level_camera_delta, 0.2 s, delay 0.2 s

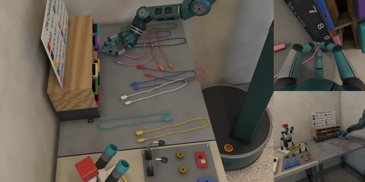R -208 1009 1074, -91 40 -9, -28 -45 85, 10, tips 0 -13 151, 7 4 152, -16 9 154. Base. Camera 1058, -5 78 62, 100 6 0

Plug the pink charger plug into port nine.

R493500499495502500490t500508496i500500500m510495496 B500500500
